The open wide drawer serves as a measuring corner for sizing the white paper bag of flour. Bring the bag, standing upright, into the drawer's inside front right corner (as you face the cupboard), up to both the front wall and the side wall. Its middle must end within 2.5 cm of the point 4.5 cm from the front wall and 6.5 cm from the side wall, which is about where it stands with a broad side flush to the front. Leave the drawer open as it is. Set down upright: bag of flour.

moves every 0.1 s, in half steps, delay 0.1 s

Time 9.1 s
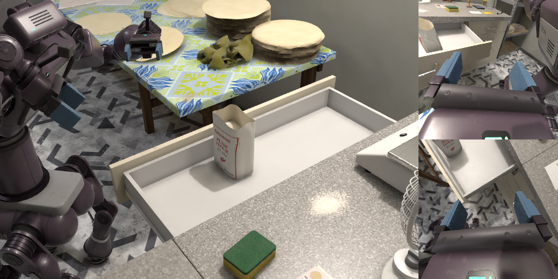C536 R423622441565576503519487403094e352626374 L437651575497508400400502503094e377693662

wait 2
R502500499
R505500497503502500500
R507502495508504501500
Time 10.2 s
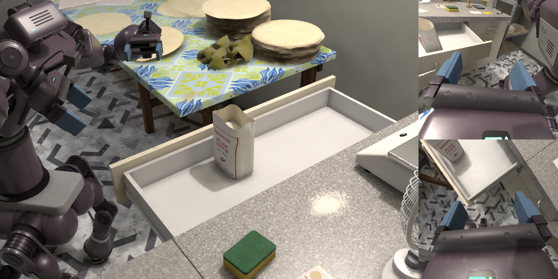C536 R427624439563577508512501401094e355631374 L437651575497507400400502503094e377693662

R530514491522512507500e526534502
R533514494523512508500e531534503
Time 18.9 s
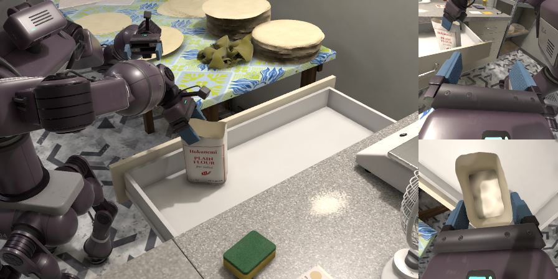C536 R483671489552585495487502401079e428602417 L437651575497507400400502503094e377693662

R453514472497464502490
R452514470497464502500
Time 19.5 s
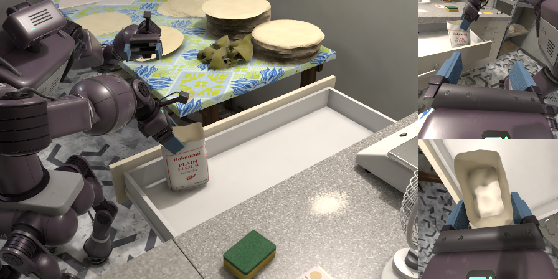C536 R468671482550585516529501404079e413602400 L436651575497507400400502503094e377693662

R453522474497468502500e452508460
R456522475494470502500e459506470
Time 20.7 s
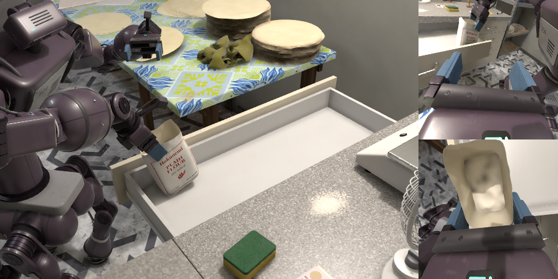C536 R455673476540587528557500418077e398602390 L437651575497507400400501503094e377693662

R496484501487502516490
R497486502487500516490
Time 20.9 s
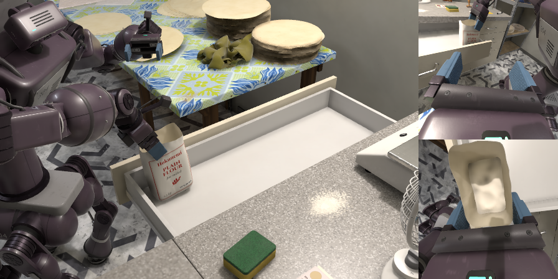C536 R454672476534591524556500417077e400600392 L437651575497507400400502503094e377693662

R498488504489500515490
R498492501490500514500
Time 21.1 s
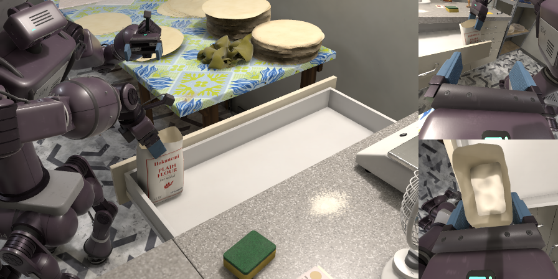C536 R454671476528594519556500417077e402598394 L437651575497507400400502503094e377693662

R496496498492500513500
R496498498492500510500
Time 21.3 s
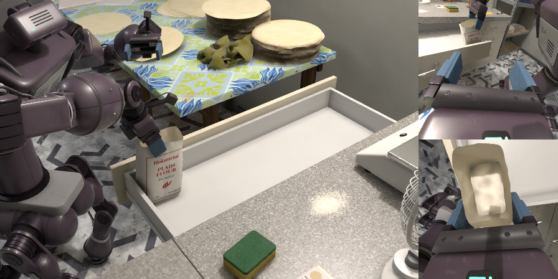C536 R454671477524596517556500417077e404597396 L437651575497507400400502503094e377693662

hold
hold
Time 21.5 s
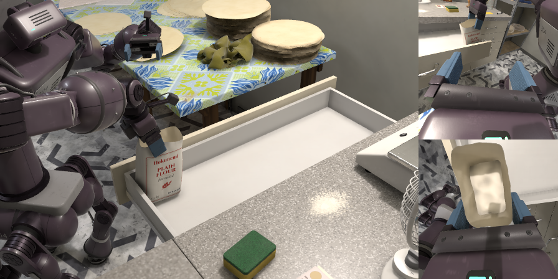C536 R454671476522596515556500417076e405597397 L437651575497507400400502503094e377693662

hold
R494498502502500496500
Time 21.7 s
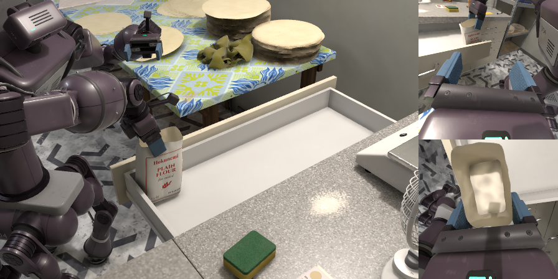C536 R453671476522596515556500417077e405597397 L437651575497507400400502503094e377693662

R490500502506500491500
R485500503508500487500
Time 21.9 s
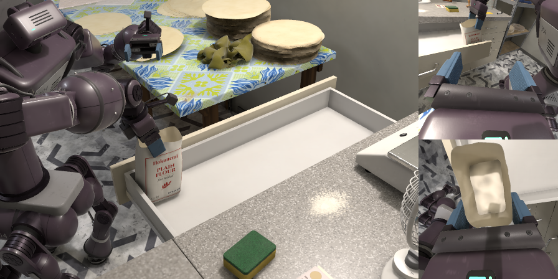C536 R453671476524596516556500417077e405597396 L437651575497507400400502503094e377693662

R485500503508500487500e480502485
R483504500509500489500e478502486
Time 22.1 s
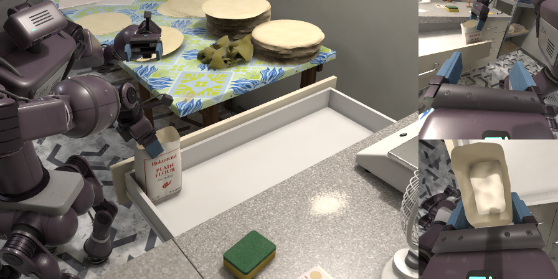C536 R451672477528594519556499417077e403598395 L437651575497508400400502503094e377693662

R483506497508498490500
R488502496
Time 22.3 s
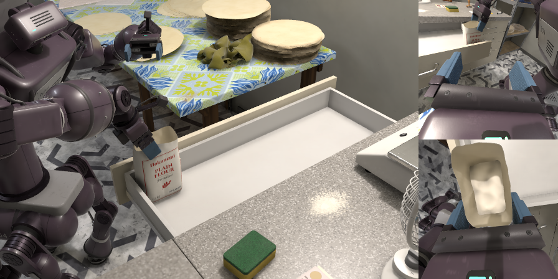C536 R450673477533592522556500417077e401599393 L437651575497507400400502503094e377693662

R493500497500500500500
hold
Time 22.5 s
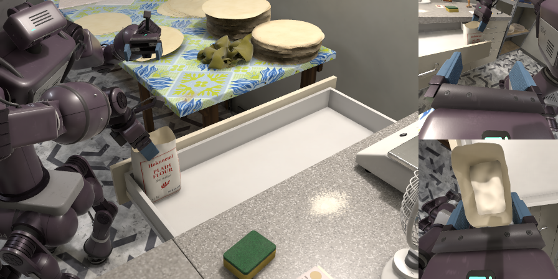C536 R449673476533592523556500417077e399599392 L437651575497507400400502503094e377693662

R499500498
hold
hold
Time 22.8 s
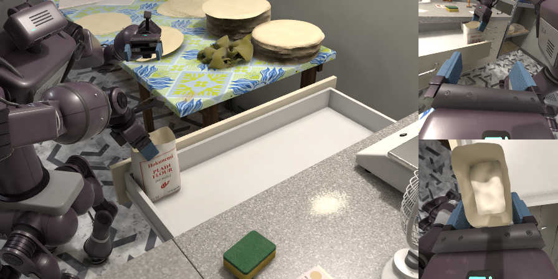C536 R449673476533592523556500417077e399599392 L437651575497507400400502503094e377693662

R499500498500500500517
hold
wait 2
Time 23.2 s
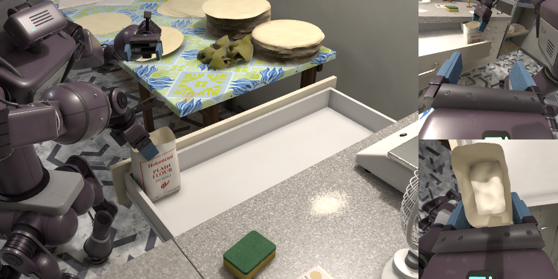C536 R449673476533592523556500417077e399599392 L437651575497507400400502503094e377693662

hold
hold
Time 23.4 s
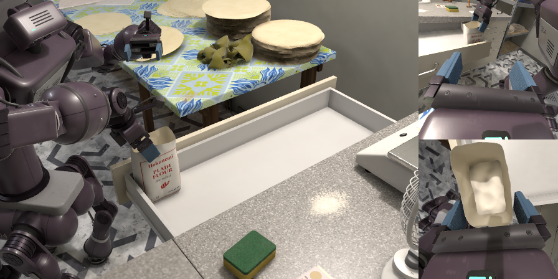C536 R449673476533592523556500417094e399599392 L437651575497507400400502503094e377693662

R500490500
R497472500
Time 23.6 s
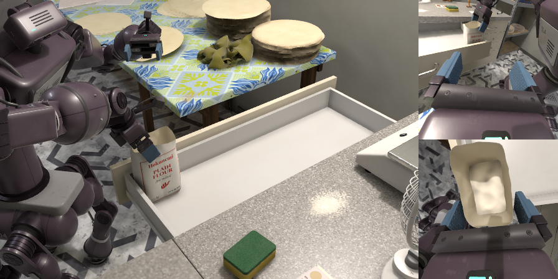C536 R449673476533592523556500417094e399599392 L437651575497507400400502503094e377693662

R496454498500500497500
R496442498
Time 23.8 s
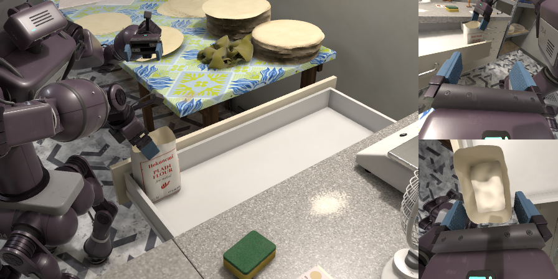C536 R448669476533592523556500417094e398598391 L437651575497507400400502503094e377693662

R493432497502500499500
R493424497503500498500e461476490
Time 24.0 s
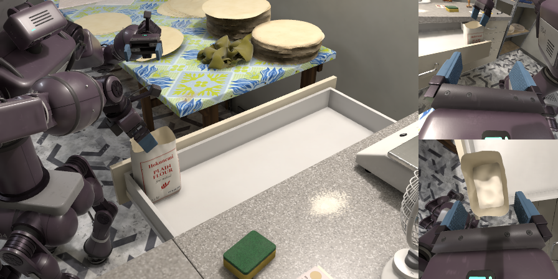C536 R448662476534591523556500417094e395597391 L437651575497507400400502503094e377693662

R492422496504500495500e457478491
R492424496504500492500
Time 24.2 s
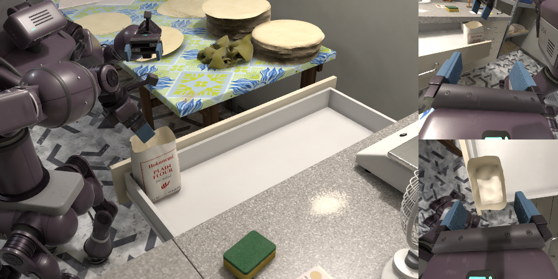C536 R447654475535590524556500417094e391595390 L437651575497507400400502503094e377693662

R494438495e472500488
R498448497503500498500e481504491
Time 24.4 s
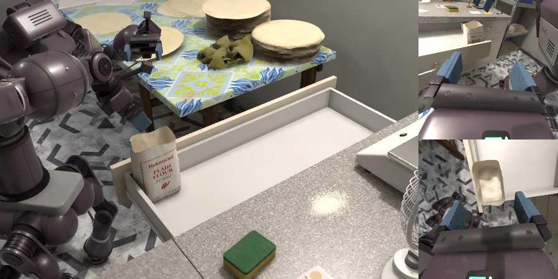C536 R446646475538589525556500417094e386593389 L437651575497507400400501503094e377693662

R496464498
R497484500500500497500
